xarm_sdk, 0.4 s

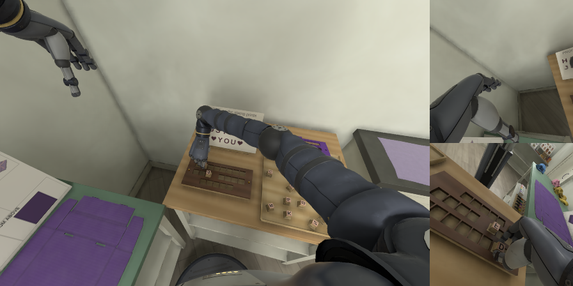R 528 -54 40, 0 -1 -100, -90 44 -1, 5, tips 15 33 124, 16 62 125, 6 45 62, -10 43 56, -22 42 51. L 537 203 474, 0 0 -100, -100 0 0, 96, tips 15 12 123, 21 -106 124, 4 -106 125, -13 -107 122, -28 -104 102. Base. Camera 126 -16 666, 63 -13 -77, -21 -98 0
right.set_servo_cartesian([527.9, -54.0, 40.0, -179.6, -0.2, -115.8])
right.set_gripper_position(45)
right.move_thumb(15.4, 33.4, 123.9)
right.move_index(15.7, 61.8, 125.0)
right.move_middle(6.4, 45.1, 62.5)
right.move_ring(-9.9, 42.7, 56.2)
right.move_little(-21.8, 41.8, 51.0)
left.set_servo_cartesian([537.0, 202.8, 474.2, 180.0, 0.0, -90.0])
left.set_gripper_position(850)
left.move_thumb(15.1, 12.0, 123.1)
left.move_index(21.1, -105.7, 124.2)
left.move_middle(4.0, -106.2, 125.3)
left.move_ring(-12.5, -106.9, 121.5)
left.move_little(-28.1, -104.4, 102.2)
base.move(0.0, 0.0, 0.0)

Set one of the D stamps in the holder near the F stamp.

right.set_servo_cartesian([527.9, -54.1, 43.9, -179.6, -0.1, -115.8])
right.set_gripper_position(79)
right.move_thumb(15.4, 31.1, 124.0)
right.move_index(15.7, 64.1, 125.0)
right.move_middle(6.4, 45.1, 62.4)
right.move_ring(-10.0, 41.5, 56.1)
right.move_little(-21.1, 41.0, 51.7)
left.set_servo_cartesian([536.8, 202.5, 474.4, 180.0, 0.0, -90.0])
base.move(0.1, 0.0, 0.0)
